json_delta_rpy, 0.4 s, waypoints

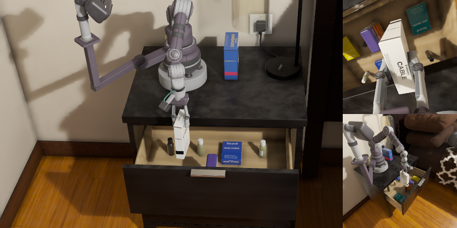R 229 -188 289, 0 0 -100, -78 -62 0, 25. Camera 1364 -988 1397, -66 44 -61, 61 79 -8

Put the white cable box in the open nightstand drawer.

{"arm": {"position": {"x": -7.8, "y": -0.7, "z": -116.5}, "rotation": {"roll": 0.5, "pitch": 0.5, "yaw": -1.5}, "grip": 0.24}}
